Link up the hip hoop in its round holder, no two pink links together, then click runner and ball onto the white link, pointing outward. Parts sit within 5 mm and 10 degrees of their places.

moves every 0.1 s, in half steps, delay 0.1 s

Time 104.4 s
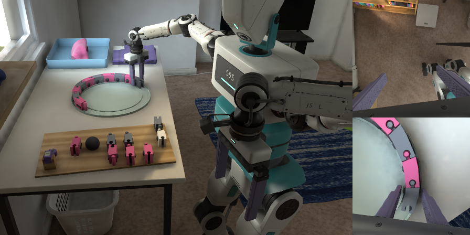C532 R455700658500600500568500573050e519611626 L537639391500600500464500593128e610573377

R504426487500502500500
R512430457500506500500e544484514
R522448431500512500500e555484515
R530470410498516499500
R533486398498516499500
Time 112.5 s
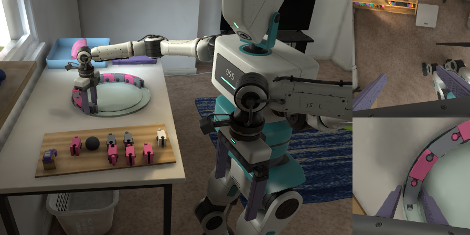C532 R408701586500600500539500592050e482625594 L537639391500600500464500593128e610572377

R499446502
R506426487500504500500
R516430461500512500500
R528448436500520500500e508478520
R538468416498526499500
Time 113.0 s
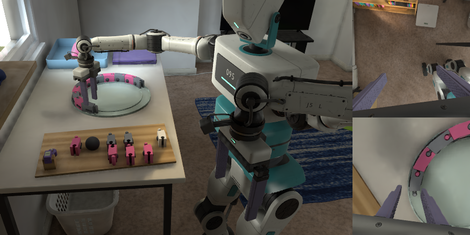C532 R410686581500600500544500590050e483620597 L537639391500600500464500593128e610572377

R543484405498530499500
R545494402499532497500
R546500400499532497500
R544500399500532500500
R543500401500532500500
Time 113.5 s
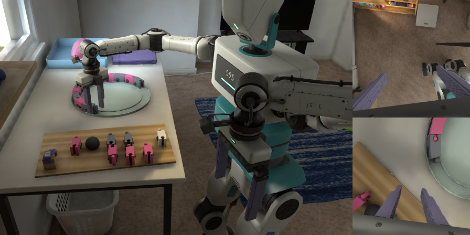C532 R422683555500600500568500574050e484620598 L537639391500600500464500593128e610572377

R543500401498532499500
R543500401498532499500
R545500402499532497500
R546502400499532497500
R544502399498532499500
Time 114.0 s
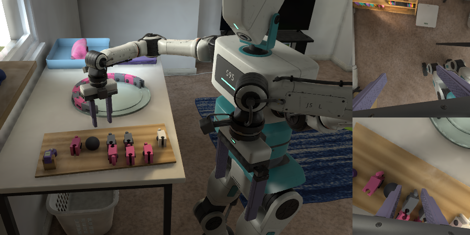C532 R434683528500600500586500550050e478622589 L537639391500600500464500593128e610572377

R543508401500532500500
R543518405500532500500e479510437
R539526414498528499500
R530528432498522499500
R518524458500514500500
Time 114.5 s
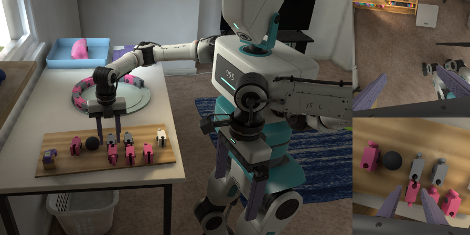C532 R445687502500600500597500525050e473626573 L537639390500600500464500593128e610572377

R507510481500506500500
R502502496498502499500
hold
hold
R502524501
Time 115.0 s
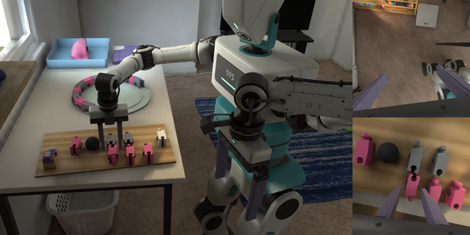C532 R446689499500600500598500520050e472628569 L537639391500600500464500593128e610572377

R502546501
R499550502
R499538502
R500520500
hold
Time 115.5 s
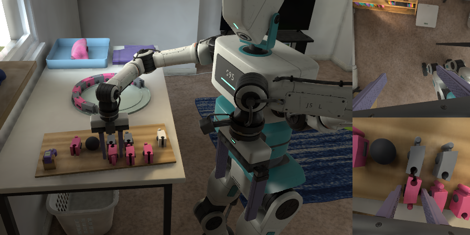C532 R447699499500600500598500520050e473632569 L537639391500600500464500593128e611572377

hold
R500500500500500500460
R500500500500500500460
R500500500500500500460
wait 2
R500500500500500500462
R500496500
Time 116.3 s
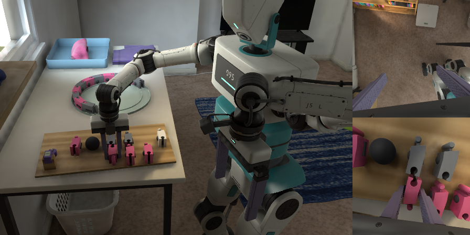C532 R446699499500600500598500520038e473632569 L537639391500600500464500593128e611572377

R500478500
R500456500
R500444500
R498442504500498500500
R492450525500488500500
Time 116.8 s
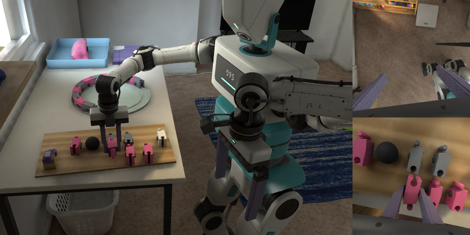C532 R447690499500600500598500520038e473629570 L537639391500600500464500593128e610572377

R486462549500478500500
R481476568500470500500
R477486580501464498500
R476494584500462500500
R476498582500464500500
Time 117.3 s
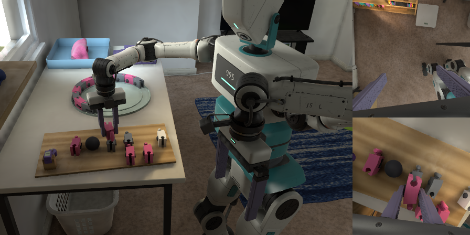C532 R442682515500600499590500544038e475624580 L537639391500600500464500593128e611572377

R478502583502464501500
R476502582502462501500
R476500582502462501500
R476500582500464500500
R476500582500462500500
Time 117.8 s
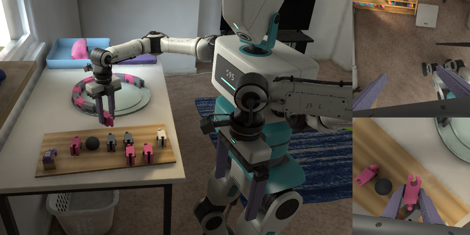C532 R435682538500600500569500572038e482622595 L537639391500600500464500593128e611572377

R476500584502462501500
R476500582502462501500
R476500582500462500500
R476502582500462500500
R476504582500464500500
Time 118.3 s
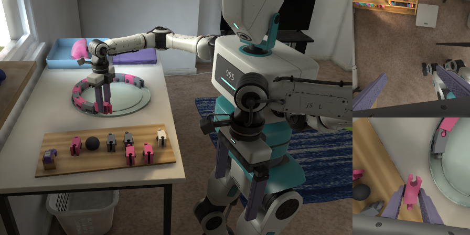C532 R429682560500600500539500592038e489620604 L537639391500600500464500593128e611572377

R476510582502464501500
R477516580502464501500
R481520568502468501500
R484520552499474502500
R492512530
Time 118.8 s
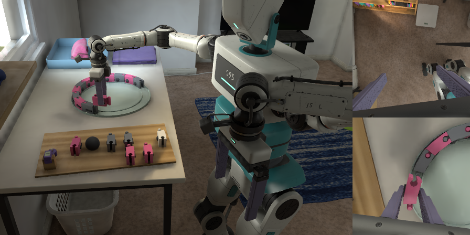C532 R423686581500600500509500600038e493619609 L537639391500600500464500593128e611572377

R497504510502496501500
hold
hold
hold
R500500500498500499500
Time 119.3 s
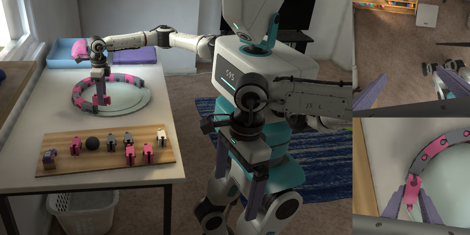C532 R423687583500600501505499600038e493619609 L537639391500600500464500593128e611572377

R499502497
R499506497
R499512497
R500520500
R500530500
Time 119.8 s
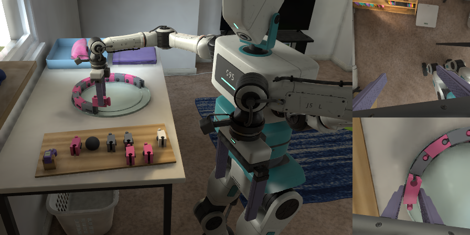C532 R422689583500600500505500600038e493620609 L537639391500600500464500593128e610572377

R497542501497502501500
R497544501
R497538501500502500500
R498524499e495502496
Re498496499
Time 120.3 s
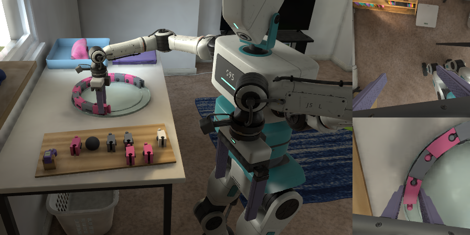C532 R422700583501600499506501600038e492623608 L537639391500600500464500593128e611572377

hold
hold
hold
R500502500500500500512
hold
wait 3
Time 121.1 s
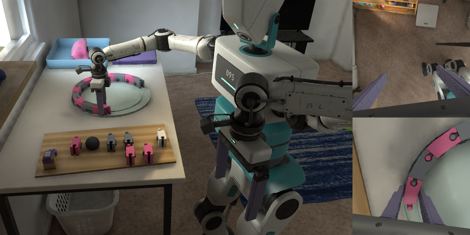C532 R422700583500600499506501600043e492622608 L537639391500600500464500593128e610572377

hold
R500480500
R500446500
R502430492500494500500
R506440478500482500500
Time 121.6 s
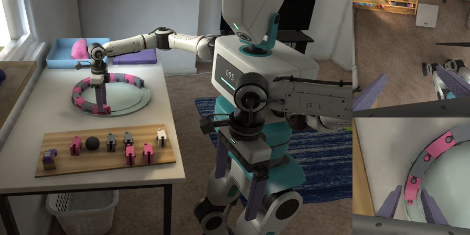C532 R422693583500600499506501600050e492621608 L537639391500600500464500593128e610572377

R511458468500472500500
R514470462500466500500
R514480458500464500500
R513488455500462500500
R514492458500464500500
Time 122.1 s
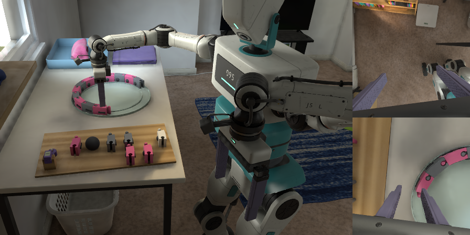C532 R425684573500600499477500597050e492618608 L537639391500600500464500593128e610572377

R514496458498464499500
R514498458498464499500
R514500456500464500500
R514500458500464500500
R514500458500464500500
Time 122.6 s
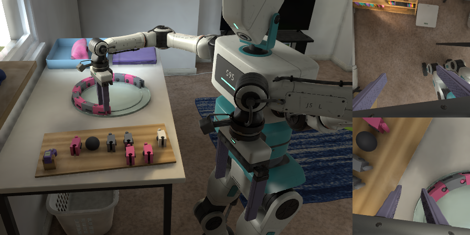C532 R429683561500600499445501584050e490619606 L537639391500600500464500593128e610572377

R514500458500464500500
R514500458500464500500
R514500458500464500500
R514500458500464500500
R514500458498464499500
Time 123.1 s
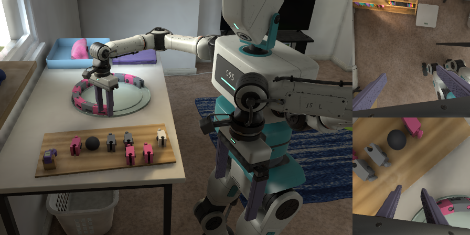C532 R432683550500600500420500560050e487620602 L537639391500600500464500593128e610572377

R512500457498464499500e484494481
R514500458500464500500e486496482
R514500456500466500500
R514502458500466500500
R514504458500464500500
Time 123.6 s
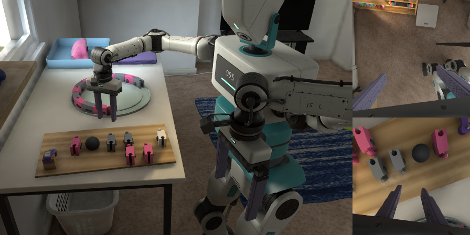C532 R436683538500600499405500530050e483620598 L537639391500600500464500593128e610572377

R514508458500464500500
R514512458500464500500
R514514458498464499500
R514516458498464499500
R513518460500468500500
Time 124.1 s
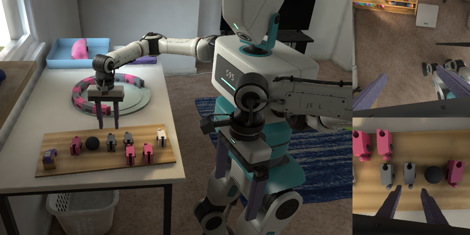C532 R440685526501600499400501496050e479622591 L537639391500600500464500593128e610572377

R511518468499474502500
R506514478499482502500
hold
hold
hold
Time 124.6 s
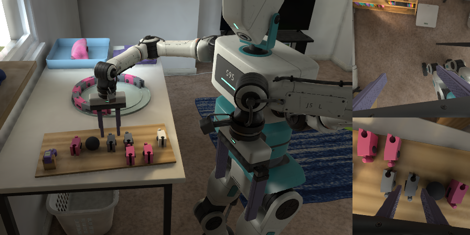C532 R442689520500600499402500478050e477624587 L537639391500600500464500593128e610572377

R500526500501500498500
R500550500
R500552500
R500538500
R500520500
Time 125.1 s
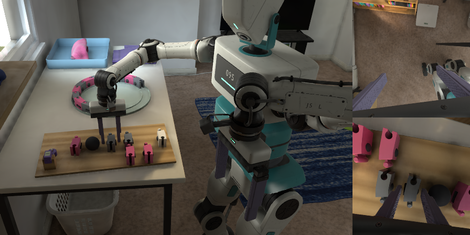C532 R442698520501600500402501478050e478627586 L537639391500600500464500593128e610572377

R500508500
hold
R500500500500500500460
R500498500500500500460
R500498500500500500460
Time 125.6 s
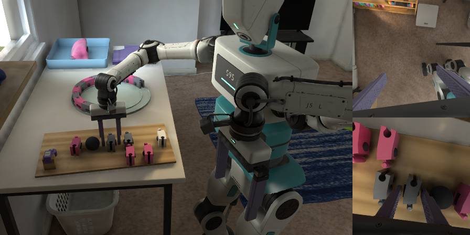C532 R442700520501600500402501478048e478628586 L537639391500600500464500593128e610572377

R500500500500500500461
R500496500
R500478500
R500456500
R500444500
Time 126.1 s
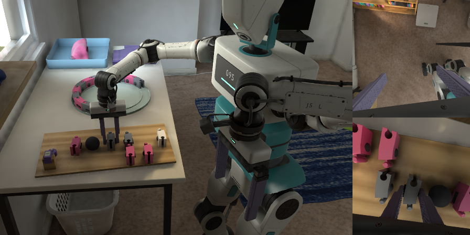C532 R442696520501600500402500478038e478627586 L537639391500600500464500593128e610572377

R501442503500502500500
R499452517500512500500
R497466534500524500500
R496478549500532500500
R497486556500536500500
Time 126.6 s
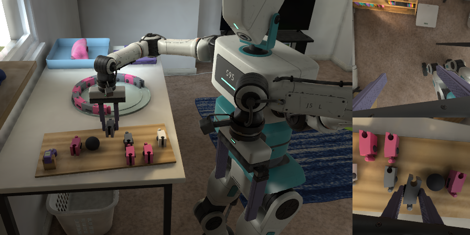C532 R441684525500600499400500490038e478622589 L537639391500600500464500593128e610572377

R497492558501538498500
R497496556501538498500
R497498558503538499500
R497500558502536501500
R495500557500536500500
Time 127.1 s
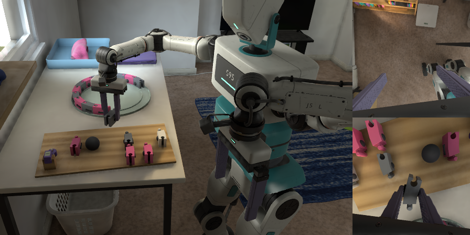C532 R440682541501600500403501526038e485620600 L537639391500600500464500593128e611572377

R496500556500538500500
R496500556500538500500
R497500558502538501500
R497500558502538501500
R497500558500538500500
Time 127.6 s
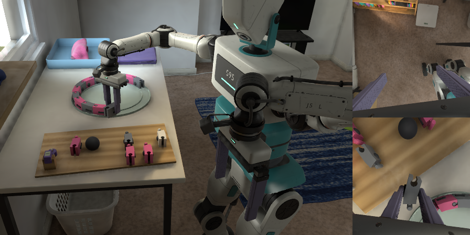C532 R439682557500600500419500558038e492619608 L537639391500600500464500593128e611572377

R497500556500536500500
R496502556500536500500
R496506556500538500500
R497510558500538500500
R497512558502538501500
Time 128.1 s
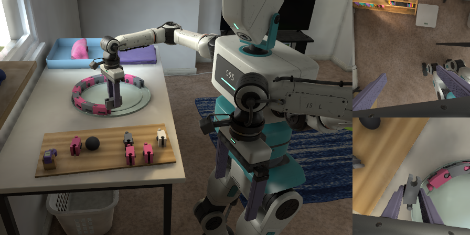C532 R438683572500600500445501583038e499617615 L537639391500600500464500593128e611572377

R496514556502536501500
R497516547500530500500
R499516535500524500500
R499510520500514500500
hold
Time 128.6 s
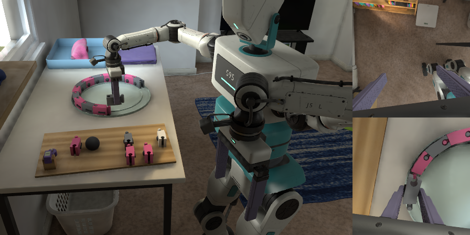C532 R438687585500600500470500596038e504616619 L537639391500600500464500593128e611572377

hold
hold
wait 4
R496500498
R495502497
R495504497503498499500
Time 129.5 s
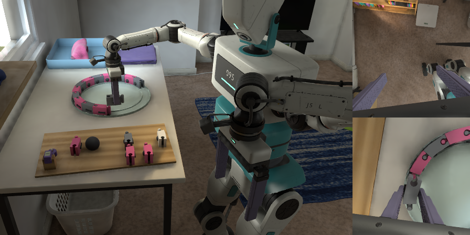C532 R437687585500600500471500596038e504616619 L537639391500600500464500593128e610572377

R498508499
R500516500500500500500
R502524501
R500536500
R500544500500502500500
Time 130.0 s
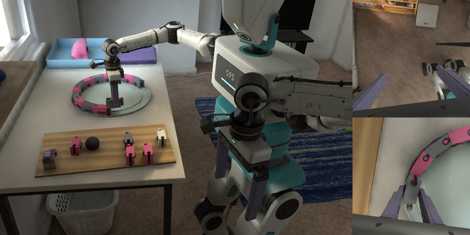C532 R437692584500600500470500596038e503617618 L537639391500600500464500593128e610572377

R500542500
R499534502
R498518499
hold
R500500500
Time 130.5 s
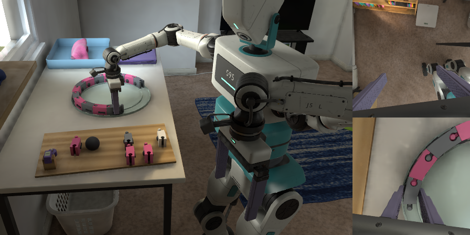C532 R437700585500600500471500596038e503619617 L537639391500600500464500593128e610572377

hold
R500500500500500500512
hold
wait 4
R500494500
R500464500
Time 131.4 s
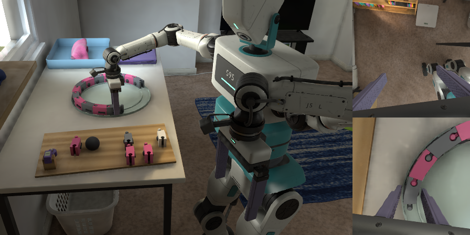C532 R437700585500600500471500596050e503619617 L537639391500600500464500593128e610572377

R500434496500498500500
R507430477500488500500
R514442456500476500500e494484499
R520460439500468500500
R522474431501464498500
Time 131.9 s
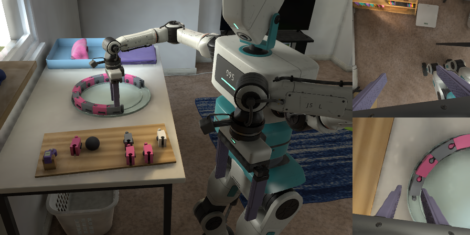C532 R438686579500600500462500593050e503616617 L537639391500600500464500593128e610573377

R524490427499462497500
R522498426498462499500
R522500426498462499500
R522500426500464500500
R524500427500464500500
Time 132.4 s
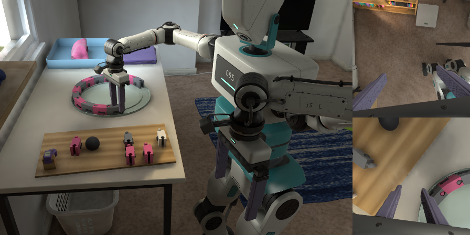C532 R444683560500600500433500574050e497617613 L537639391500600500464500593128e610573377

R524500427498462499500
R522500426498462499500
R522500426500462500500
R521500428500462500500
R523500429498462499500
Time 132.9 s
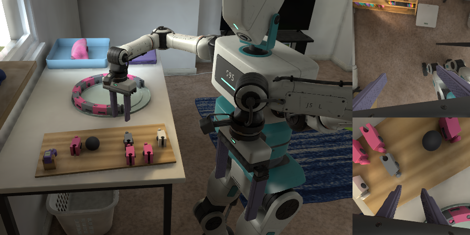C532 R450683540500600500411500546050e488620604 L537639391500600500464500593128e610573377

R524500427498464499500
R524502427500464500500
R522504426500462500500
R521508428500462500500
R523516429500462500500e473508441
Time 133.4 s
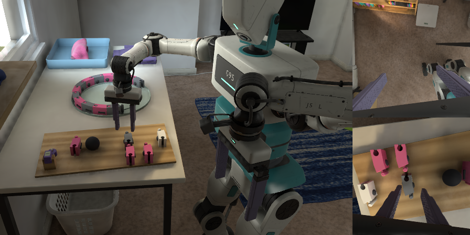C532 R457683520500600500401500511050e479622591 L537639391500600500464500593128e610573377

R523522429498464499500e477508442
R519524438498470499500
R514524456500476500500
R508516475
R503506493498496499500
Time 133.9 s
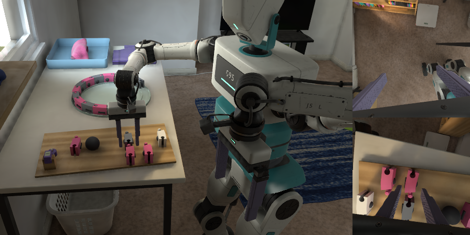C532 R462689503500600501402500481050e474625576 L537639390500600500464500593128e610573377

R500500500
hold
R500504500
R499524502
R500542504499500502500
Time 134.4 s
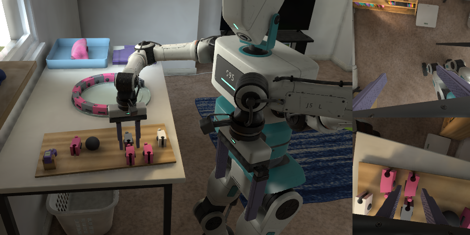C532 R462690502501600500402501479050e473626576 L537639391500600500464500593128e611573377

R501546503
R500538500
R498520499
R500506500
hold
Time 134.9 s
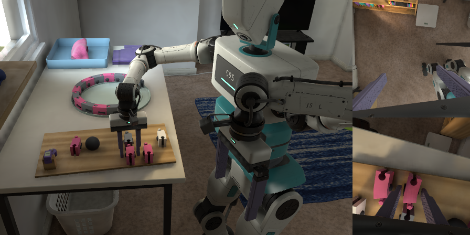C532 R462699502500600500402500479050e475630576 L537639391500600500464500593128e611573377

R500500500500500500460
R500500500500500500460
R500500500500500500460
R500500500500500500462
R500496500
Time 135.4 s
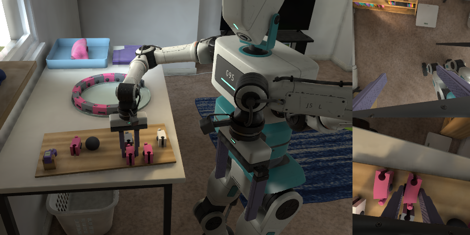C532 R462699502500600500402500479038e475630577 L537639391500600500464500593128e611573377

R500478500
R500456500
R500444500
R500440504500502500500
R496448527500512500500
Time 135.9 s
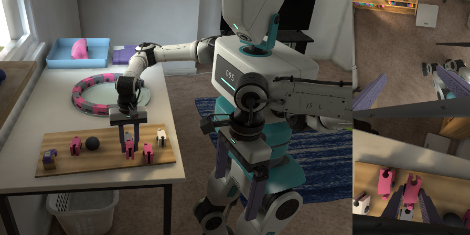C532 R462692502500600500402500479038e474627577 L537639391500600500464500593128e610573377

R493462556500522500500
R491476580501528498500
R488488594501534498500
R486496598500536500500
R487500600502536501500
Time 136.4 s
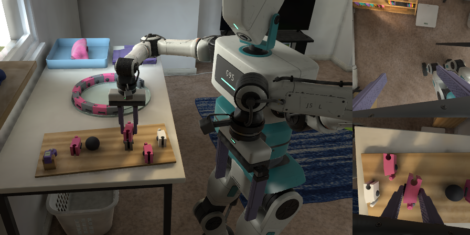C532 R460682518500600499400500500038e479622591 L537639391500600500464500593128e611573377

R488500599503536499500
R486500598501536498500
R486500598500536500500
R488500599502536501500
R488498599502536501500
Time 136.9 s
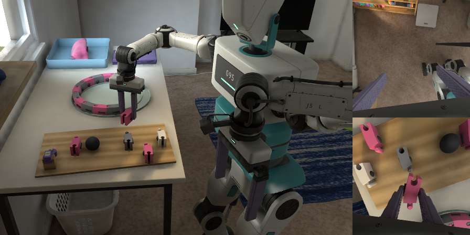C532 R457682546500600499406500534038e495618611 L537639391500600500464500593128e611573377

R486500598500538500500
R486502598500538500500
R486502598502536501500
R488508599502536501500
R487516596500534500500
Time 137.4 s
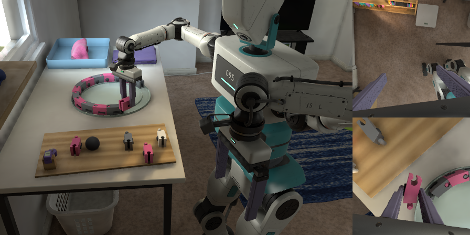C532 R453682573500600500423500564038e510613622 L537639391500600500464500593128e611573377

R490522582500530500500
R492522563502522501500
R495514533502512501500
hold
hold
